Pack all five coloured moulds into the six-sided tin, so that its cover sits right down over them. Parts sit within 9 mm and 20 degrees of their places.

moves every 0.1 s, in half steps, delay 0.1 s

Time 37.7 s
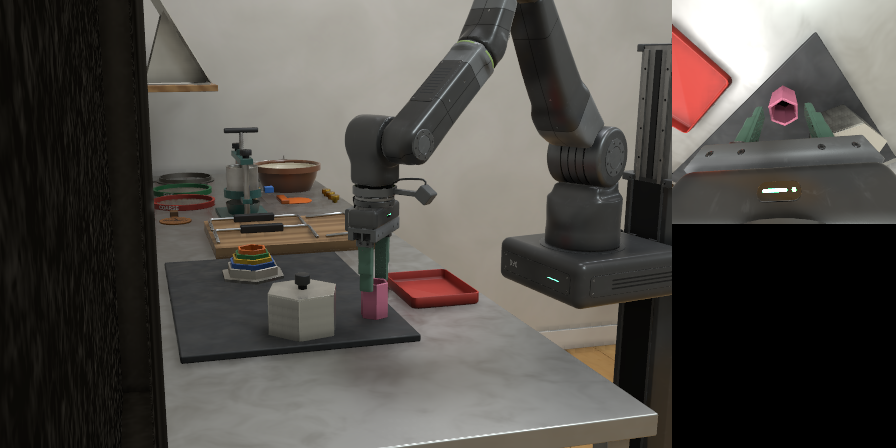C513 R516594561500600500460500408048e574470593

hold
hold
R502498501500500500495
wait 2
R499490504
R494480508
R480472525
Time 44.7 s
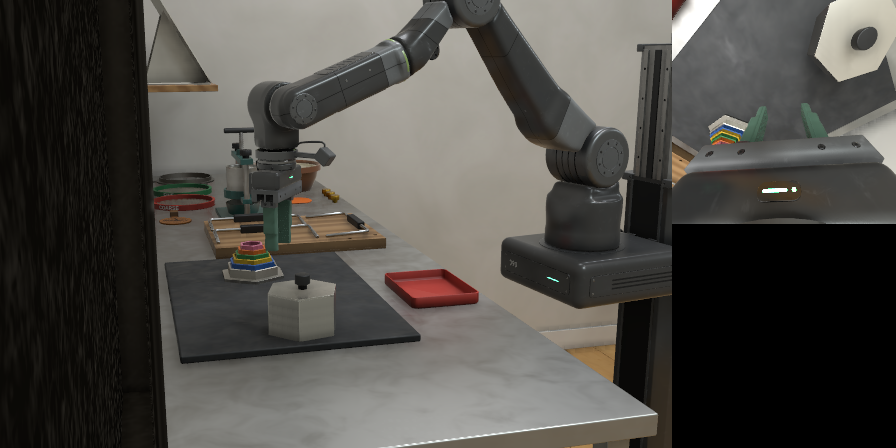C513 R478581574500600500470500405048e556479601

R536494405
R532496415500498500500
R527498428
R520500448
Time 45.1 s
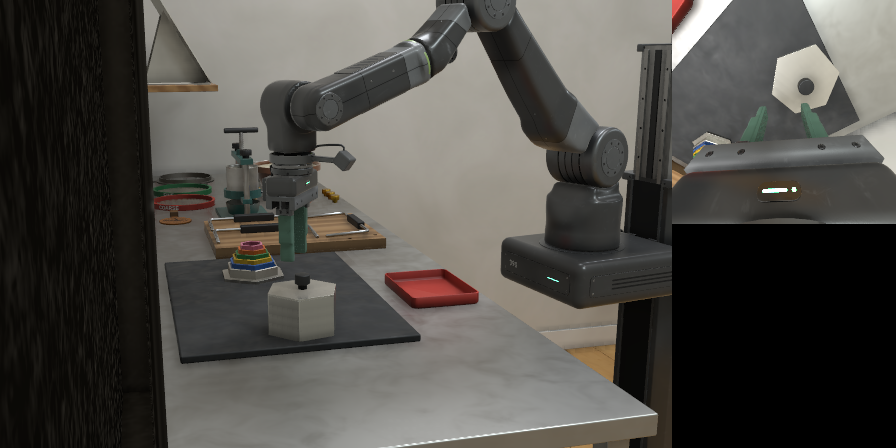C513 R485580554500600501471501404048e560481591

R512504469497498500500
R505504486
hold
R502498501500500500500
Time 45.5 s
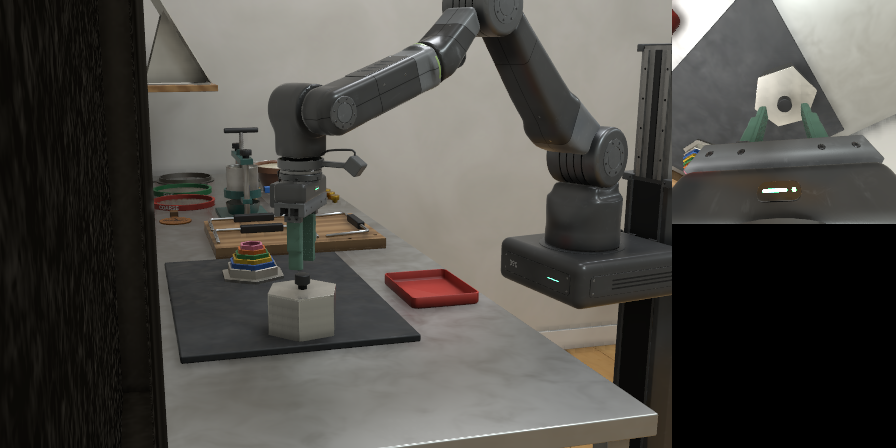C513 R488581546500600500472500404048e561483587

hold
R502498501
hold
hold
R499498504
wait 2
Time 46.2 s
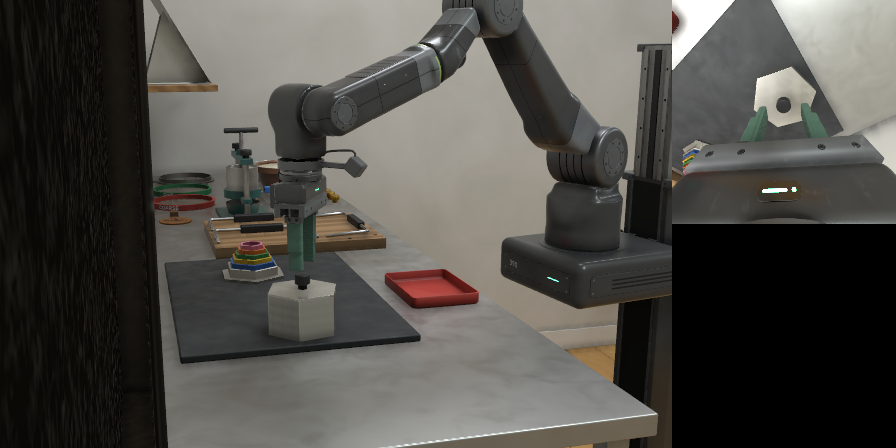C513 R488581546500600500472500404048e561483587

hold
R502508501
R502518501
R502528501
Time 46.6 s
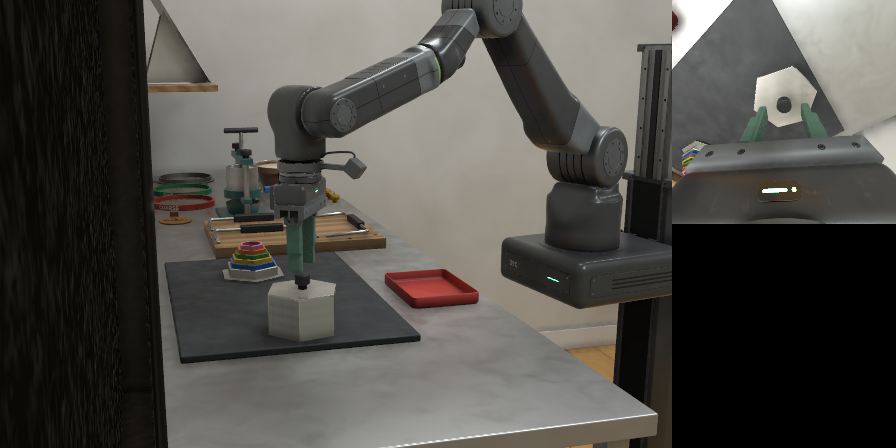C513 R488582546500600500472500404048e561484587

R502534501
R502530501
R502518501
R503506502
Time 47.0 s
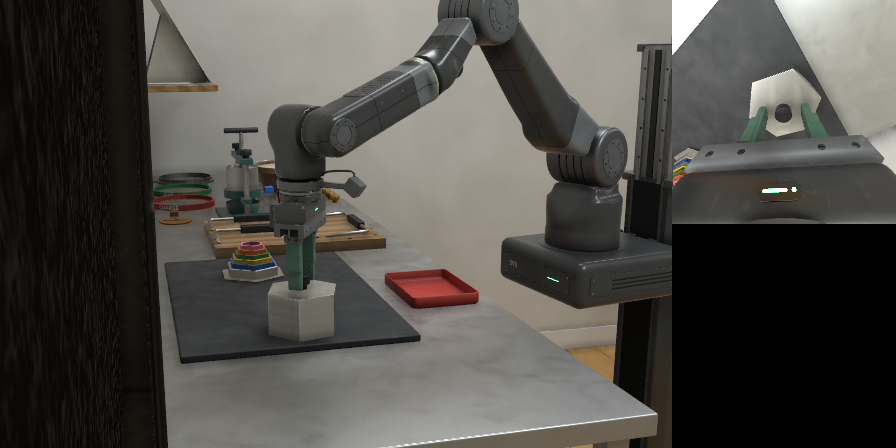C513 R488589546500600500472500404048e559486586

hold
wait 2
R499498502500500500469
hold
hold
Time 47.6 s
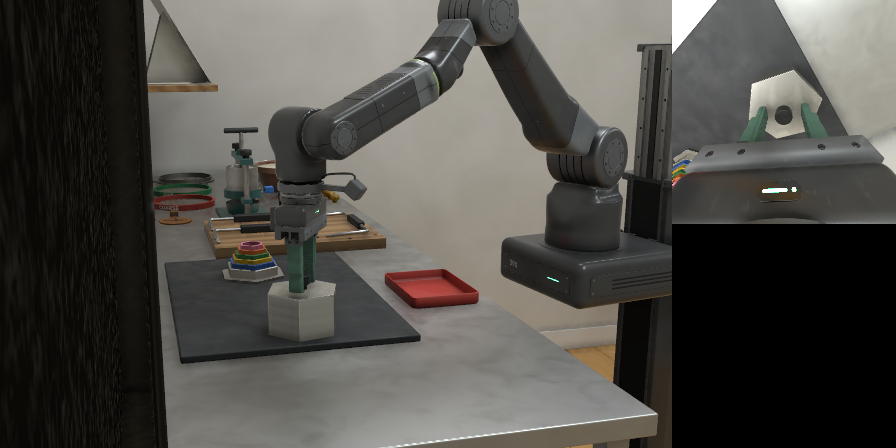C513 R488589546500600500472500404048e559487585

hold
hold
hold
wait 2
R499490504
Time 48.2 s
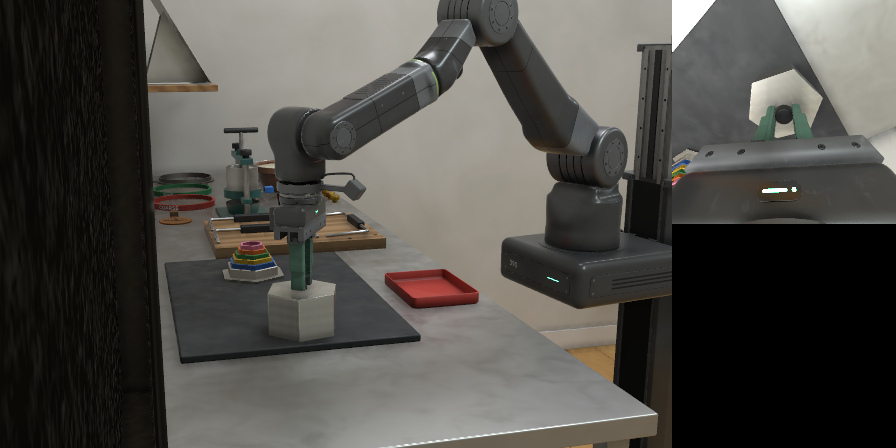C513 R488589546500600500472500404023e559487586

R497478510
R489468532500498500500
R483464557500496500500
R475464578500494500500
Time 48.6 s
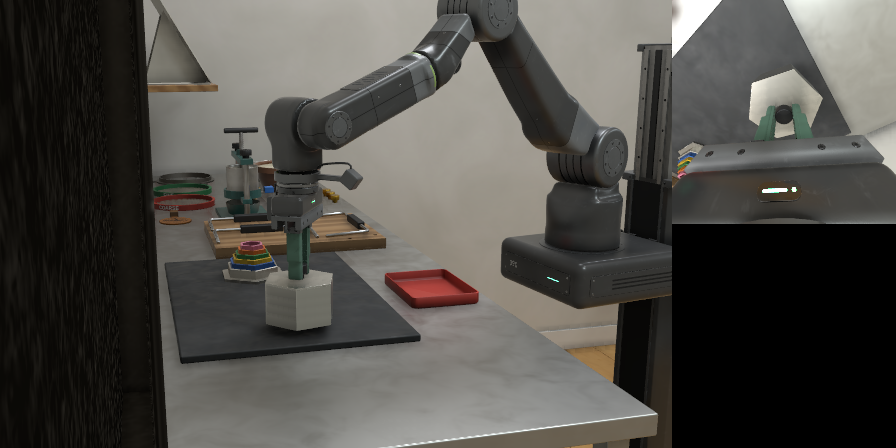C513 R486585550500600500473500404023e559485588

R469466591500492500500
R467468597500490500500
R468468598500490500500
R470468597500492500500
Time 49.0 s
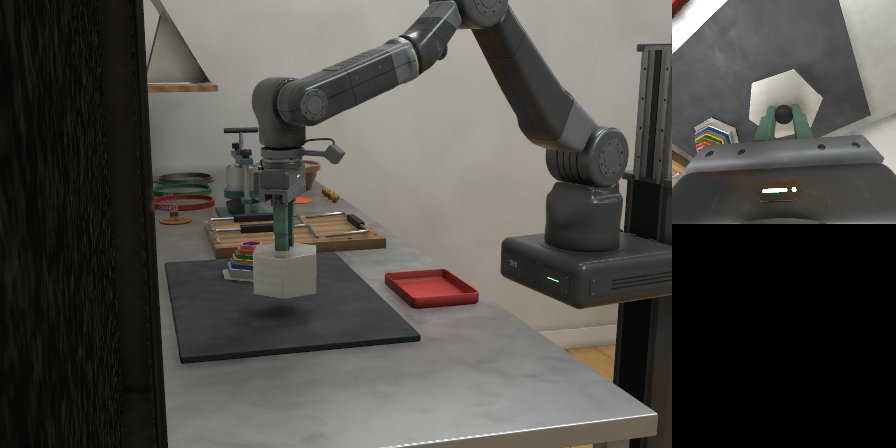C513 R479578569500600500479500402023e557480598

R470470597500492500500
R468472598500492500500
R468474598502492501500
R468476598502492501500
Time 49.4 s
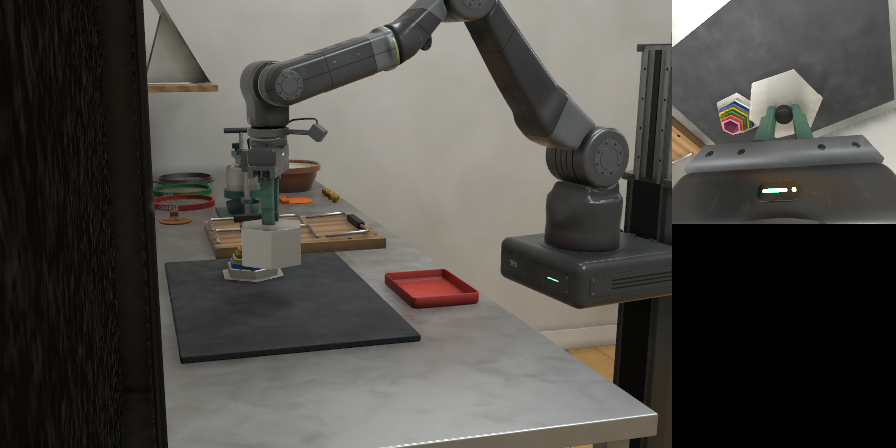C513 R472573590500600500485500401023e555476609

R468476595500490500500
R468480595500490500500
R470488592500492500500
R474498580502492501500
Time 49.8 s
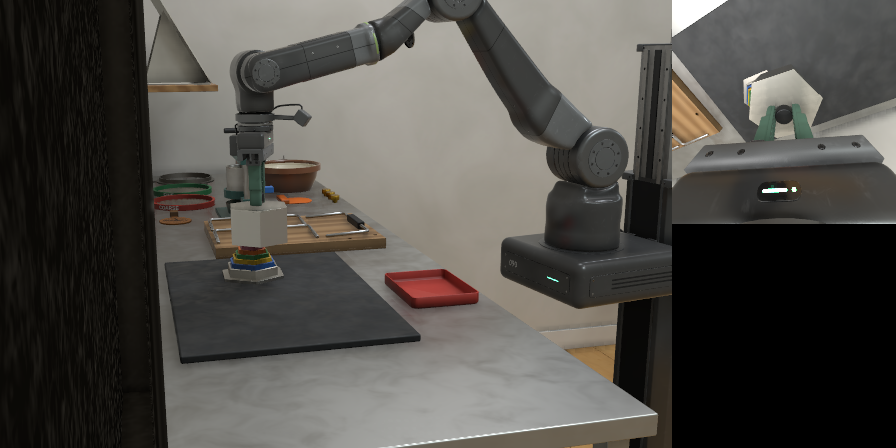C513 R465569611501600500492500400023e551476619

R481508563502492501500
R490514537500494500500
R495514516500496500500
hold
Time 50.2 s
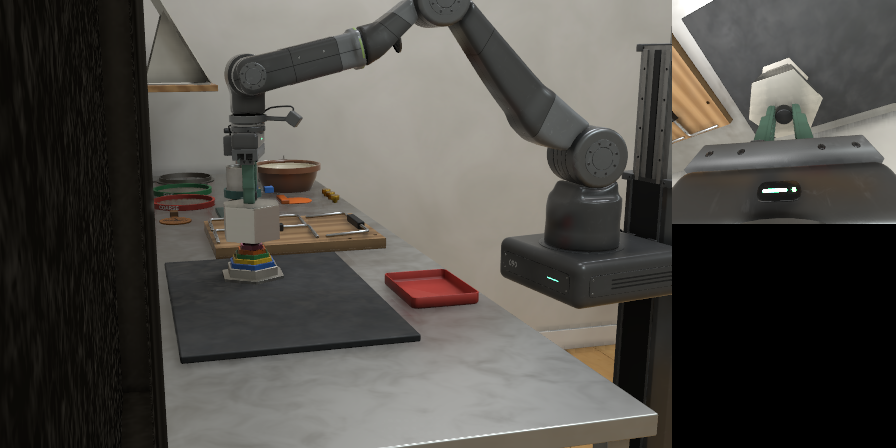C513 R461571622501600500497500400023e548478625

R503500500
hold
hold
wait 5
R503504500
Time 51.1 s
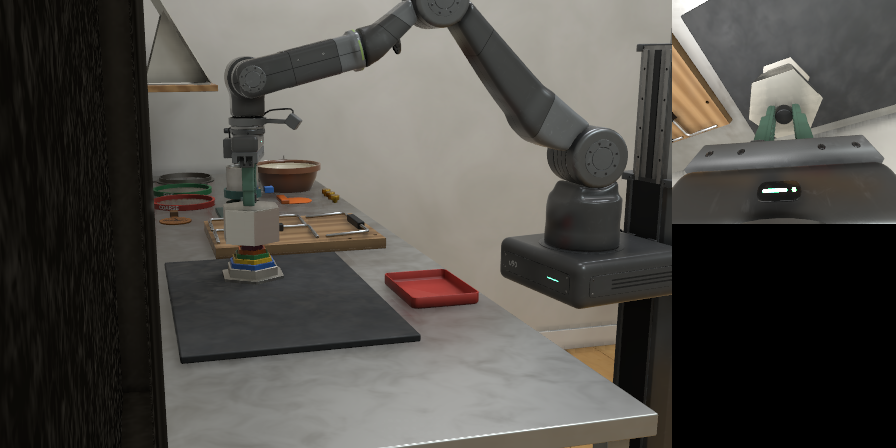C513 R461572623500600500498500400023e547479625

R501514498
R501528498
R503540500
R503548500
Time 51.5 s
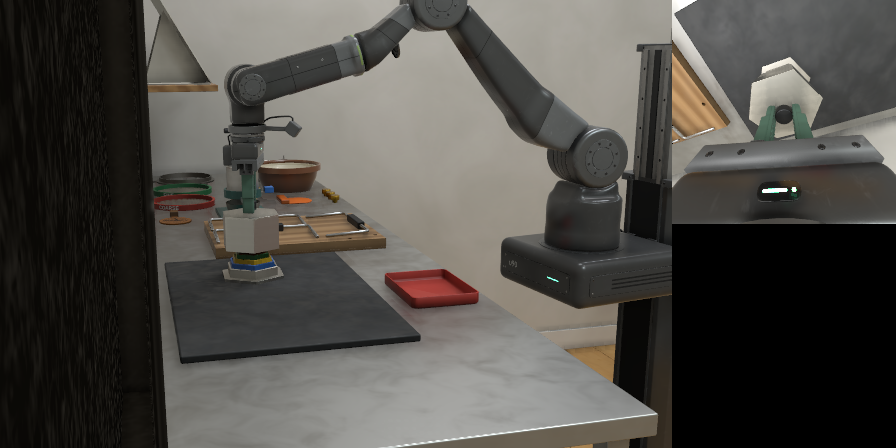C513 R461576622500600500498500400023e546480624

R503550500
R503540500
R503528500
R503514500
